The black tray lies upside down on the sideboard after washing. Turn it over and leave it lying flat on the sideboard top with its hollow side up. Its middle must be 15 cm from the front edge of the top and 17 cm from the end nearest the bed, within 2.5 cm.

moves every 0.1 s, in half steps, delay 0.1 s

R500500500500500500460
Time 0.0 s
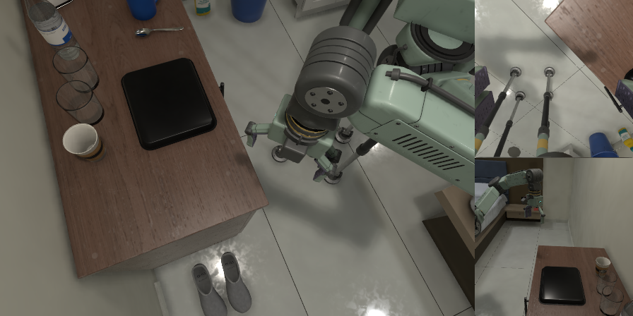C570 R529625294500600500408500540120e611590268

R492504507502502501460
R480510517505504506460
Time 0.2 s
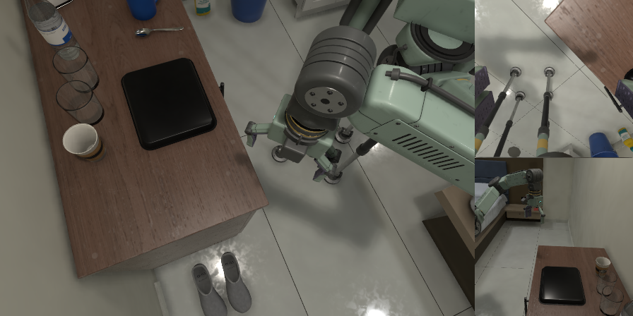C570 R528625295500600500409500541116e611591267

R458520534509508514460
R436528553515510521460
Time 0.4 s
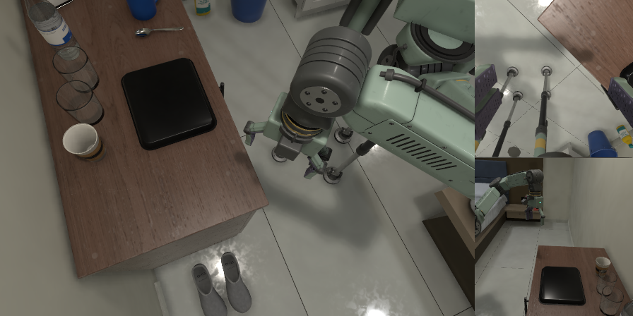C570 R525627298495600503410494543101e609593266

R420536568520514527460
R414538573520516530460e454550481
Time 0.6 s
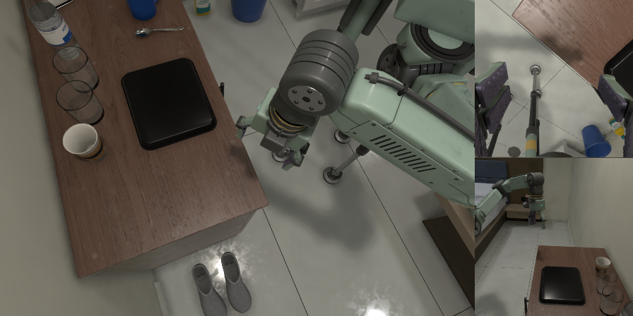C570 R516631304487599510413484546083e604597264

R413538575522516531460e453554483
R411538574522516531460e451556486
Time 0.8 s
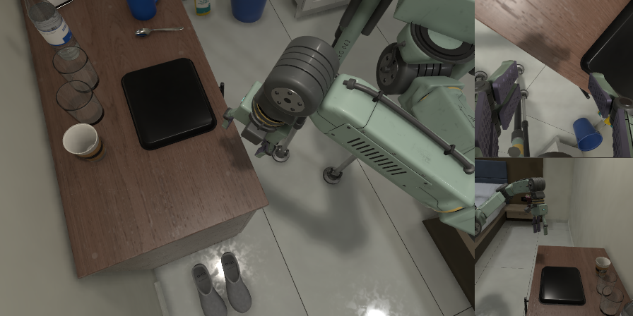C570 R508635312478596518418472549064e599602262

R410540575522516531460
R411540574522516531460
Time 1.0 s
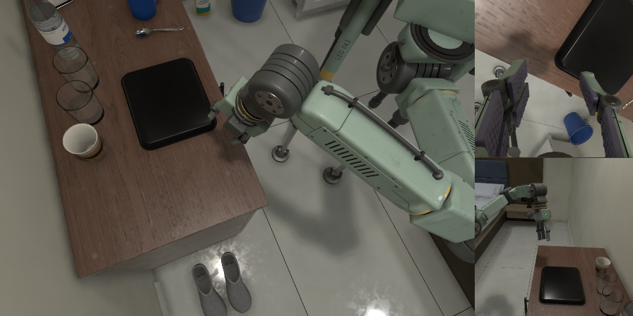C570 R501638318471593525423462551051e596605262

R413538575522516531460
R414538573522516531463e446572500
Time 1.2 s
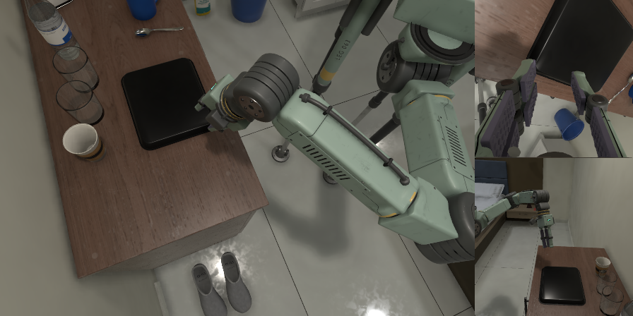C570 R489643327462585535432448552028e587616260

R414536573522514531500e444574506
R416536570520514530500e446574510
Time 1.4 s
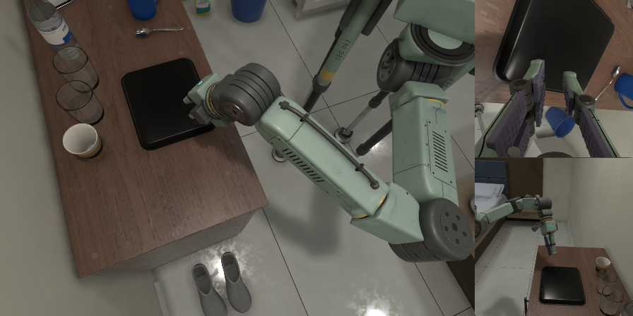C570 R480647335456578544441438551010e581623261

R429530559517512525500
R449522542511508518500
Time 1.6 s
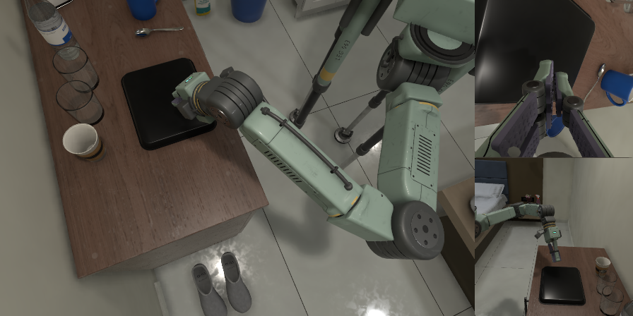C570 R473650341452571551449430550000e575630262

R471510523508504513500
hold
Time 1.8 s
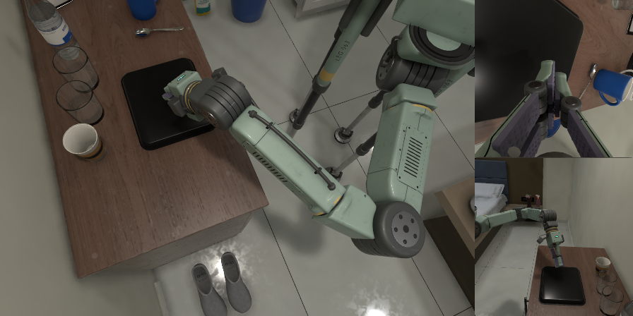C570 R469651344449568554453426549000e573634263

hold
R499502502
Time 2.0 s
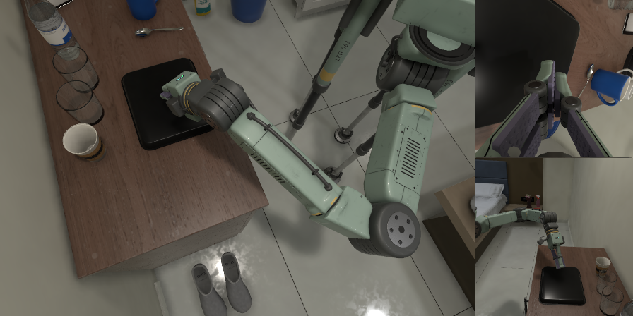C570 R469652344449567554454426548000e573634263

R494520508
R487540515
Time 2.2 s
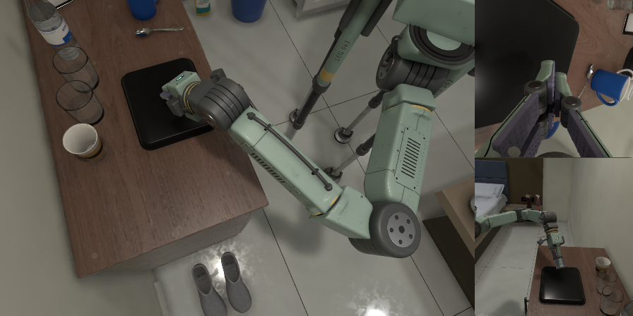C570 R469653345449567554454426548000e573635263

R483560520e484522508
R483566520e487524508
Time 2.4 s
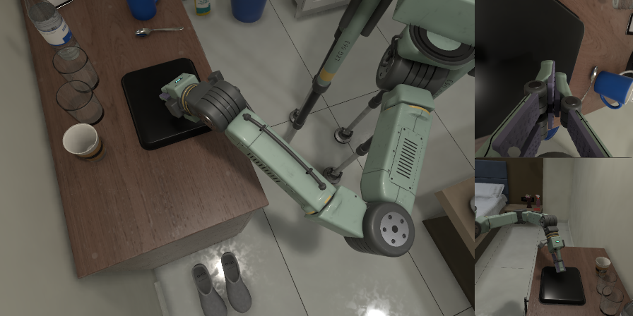C570 R467659347449567554454426548000e571638264

R491556513e494522505
R498538503
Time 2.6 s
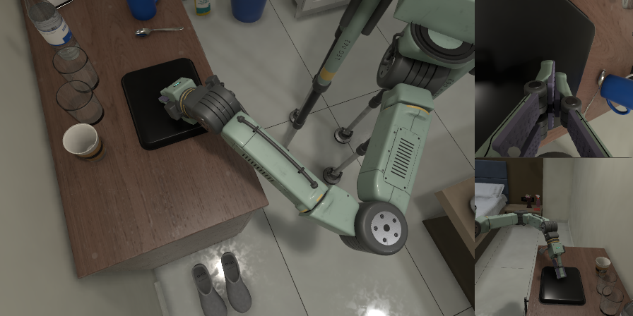C570 R465665349449567554454426548000e570640265

R506516485
R513508465498498499500
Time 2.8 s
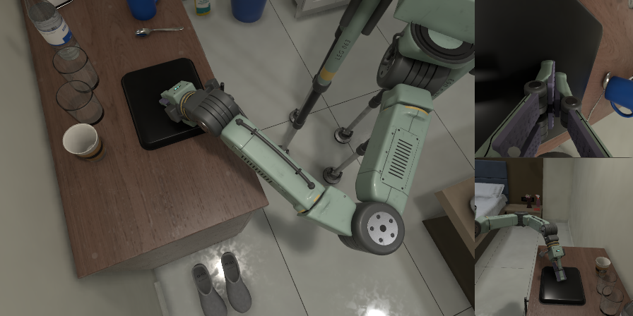C570 R466666348448566554454425548000e571641264

R525508436498494499500
R534508413498492499500
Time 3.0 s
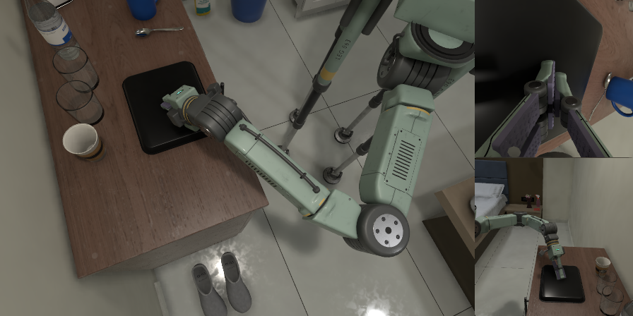C570 R468666343447566553454425547000e576643263

R540508398500490497500e581508480
R540508395500492497500
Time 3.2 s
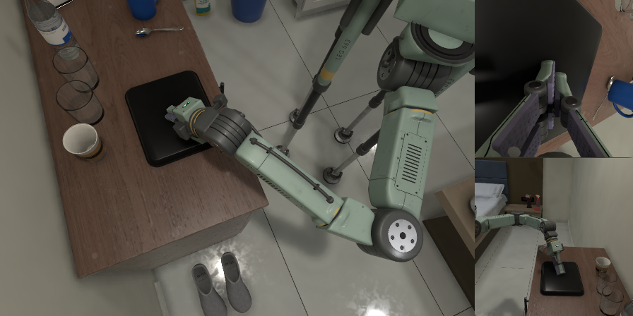C570 R472666333446566552452425546000e584644261

R539508397500492497500
R539508400497492498500
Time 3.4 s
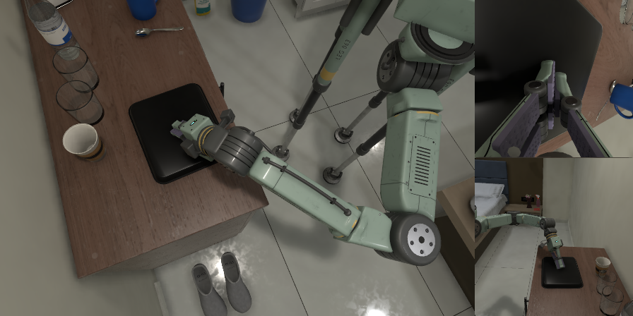C570 R476666323444566551451425544000e592646260

R540508398497490498500e572508496
R541508394498490496500e571504498
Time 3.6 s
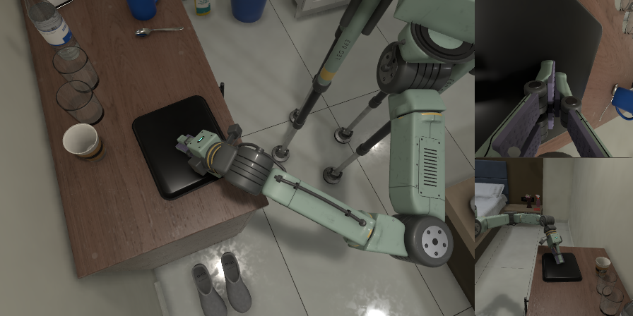C570 R480666313443566548450425543000e600647259

R539508397500490497500e563506502
R540508398500490497500e559508504
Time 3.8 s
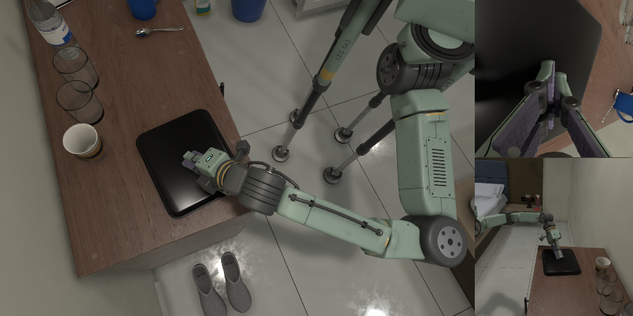C570 R484666302441566547448425541000e607648260

R539508400498492499500e555510506
R539508400497492498500e545506506
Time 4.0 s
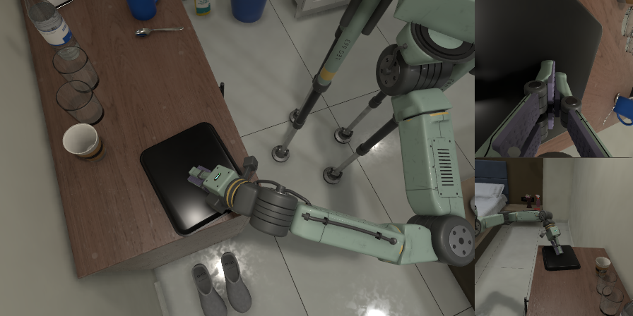C570 R488666293440566545447425539000e612649260

R531508421498492496500e534502505
R520508445e520500503
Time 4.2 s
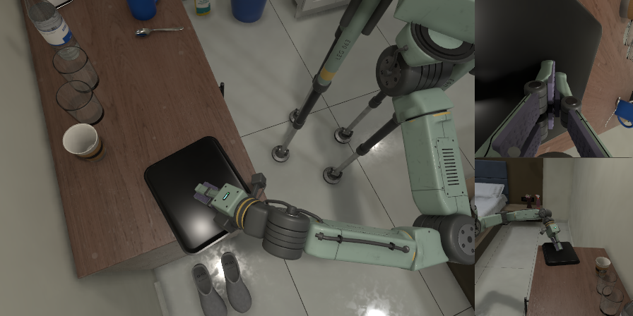C570 R491666284439566543446425538000e616650261

R511508471e512500501
Re504500501
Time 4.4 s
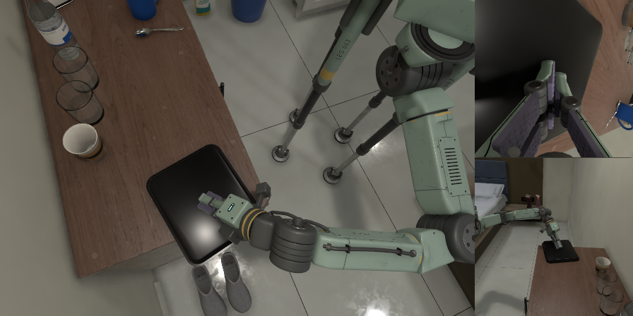C570 R493666281438566543446425538000e617650261

hold
hold
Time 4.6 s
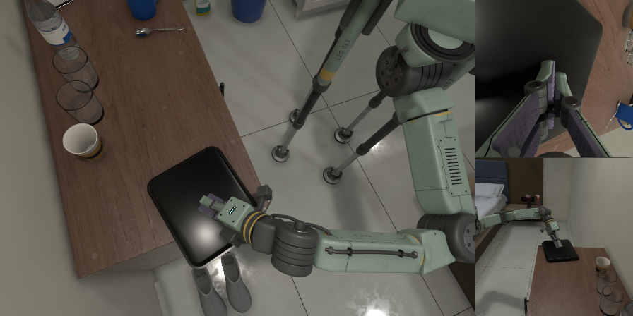C570 R493666281439566543446425538000e617650261

R501498496
R503486492500500500526
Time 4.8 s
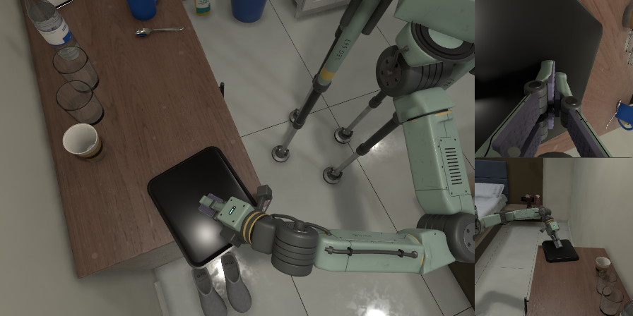C570 R493666281439567543445425538000e617650261

R509472484505504504500
R519464471510508510528
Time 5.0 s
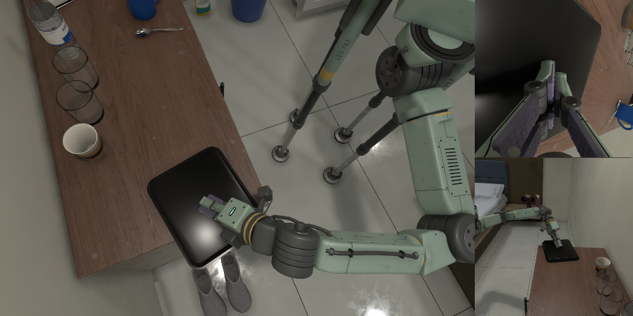C570 R494663279438565544446424538003e617650261

R526476457517514515500
R535490446520520520519e505548514
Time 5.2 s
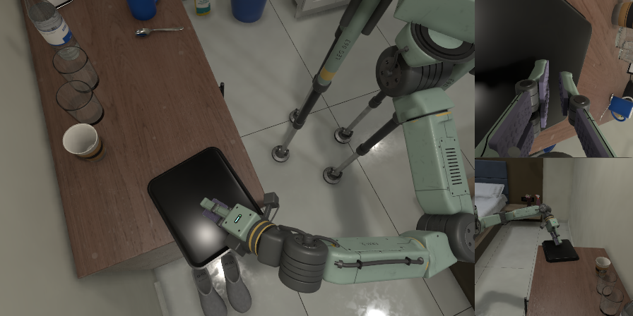C570 R496661275438560550452420536019e618653262

R541498438523524522500e499550514
R542498436524524525504e489544512
